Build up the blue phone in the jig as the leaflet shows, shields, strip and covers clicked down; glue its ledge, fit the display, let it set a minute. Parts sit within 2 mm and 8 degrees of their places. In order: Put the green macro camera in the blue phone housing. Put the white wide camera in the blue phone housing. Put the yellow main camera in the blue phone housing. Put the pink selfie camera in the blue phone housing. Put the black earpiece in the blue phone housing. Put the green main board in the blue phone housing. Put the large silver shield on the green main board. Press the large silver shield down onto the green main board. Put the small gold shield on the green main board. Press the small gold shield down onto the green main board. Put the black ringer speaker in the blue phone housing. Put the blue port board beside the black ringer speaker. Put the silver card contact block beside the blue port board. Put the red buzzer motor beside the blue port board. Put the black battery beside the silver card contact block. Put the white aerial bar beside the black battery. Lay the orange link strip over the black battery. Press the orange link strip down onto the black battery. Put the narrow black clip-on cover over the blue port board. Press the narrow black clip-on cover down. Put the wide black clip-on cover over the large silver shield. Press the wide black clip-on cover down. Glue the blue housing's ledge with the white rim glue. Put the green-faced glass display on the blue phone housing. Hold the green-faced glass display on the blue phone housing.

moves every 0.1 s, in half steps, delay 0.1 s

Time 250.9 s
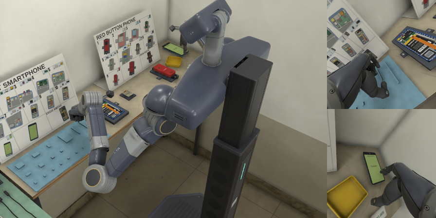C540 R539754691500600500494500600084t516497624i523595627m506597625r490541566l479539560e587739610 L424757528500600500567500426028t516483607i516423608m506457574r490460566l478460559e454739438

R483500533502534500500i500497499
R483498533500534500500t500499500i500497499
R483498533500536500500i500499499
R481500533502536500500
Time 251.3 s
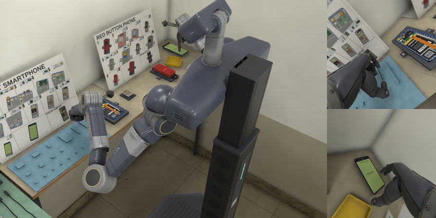C540 R535754698500600500520500598083t515497624i523595626m506596625r490541566l479539560e578733616 L424757528500600500568500426028t516483607i516423608m506457574r490460566l478460559e454739438

R483504531502536500500
R484510529502536500500m500501500
R486514526502534500500
R486518526502534500500
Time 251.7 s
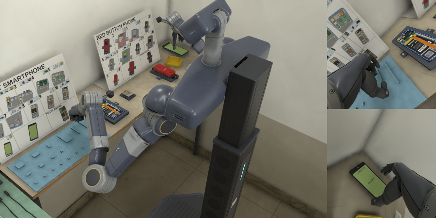C540 R531756706501600500546499589084t515497624i523597625m506596625r490541566l479539560e567726620 L424757528500600500568500426028t516483607i516423608m506457574r490460566l478460559e454739438

R488520524502532500500
R490516514500524500500
R497506505500512500500
R502500498
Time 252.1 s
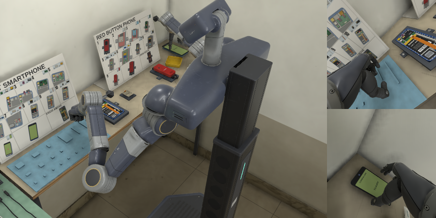C540 R528760710501600500563499577085t515497624i523597625m506597625r490541566l479539560e554717622 L424757528500600500568500426028t516483607i516423608m506457574r490460566l478460559e454739438

hold
hold
R504506497
R506514497502500500500
